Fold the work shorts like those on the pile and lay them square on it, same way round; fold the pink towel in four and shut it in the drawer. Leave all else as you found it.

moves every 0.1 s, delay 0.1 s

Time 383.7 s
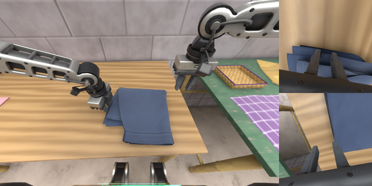C548 R543567317500600500400500505033e606504282 L460600316501600507515493599024e399513291 E500548

L500501504
L500501503502500500494
L500501504503500500500
L500501504504500500496
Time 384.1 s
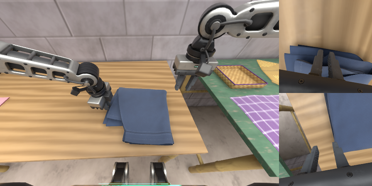C548 R543567317500600500400500505033e606504282 L460600317501600509515490598013e399513291 E500548

L500501504
L500501504502500500497
L500501504502499500500
L500501503501499500504
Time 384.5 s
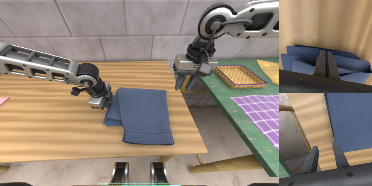C548 R543567317500600500400500505033e606504282 L460600318502599513515487598003e398513291 E500548

hold
L500501502500500500497
hold
hold
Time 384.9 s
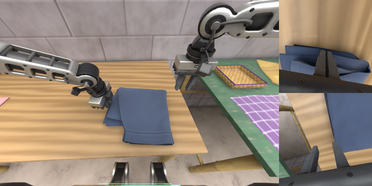C548 R543567317500600500400500505033e606504282 L461600319502599514514486598003e398513291 E500548

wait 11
L499500500
L499498499
L499497498
L499497498
L498498497
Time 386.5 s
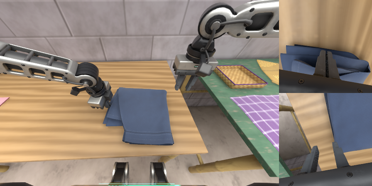C548 R543567317500600500400500505033e606504282 L460599318502599514514486598003e398512291 E500548

L498499496500499500500
L498500495
L498500495500499500500
L498500495500498500500
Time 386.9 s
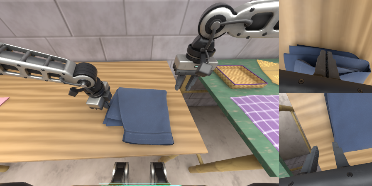C548 R543567317500600500400500505033e606504282 L460599317502599514513486598003e397512290 E500548

L498500494
L498500493500499500500e495507497
L498500493500499500500e492509496
L498500493500498500500
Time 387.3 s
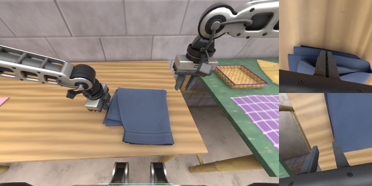C548 R543567317500600500400500505033e606504282 L459599314502599514511486598003e395513289 E500548

L499500492
L499500492500499500500
L498500492500499499500
L497500491499498499500
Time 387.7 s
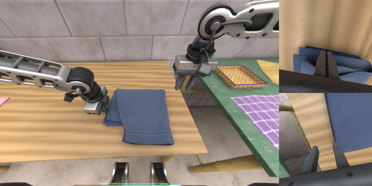C548 R543567317500600500400500505033e606504282 L458599311502599514510486599003e394515287 E500548

L498500491
L499500494
hold
hold
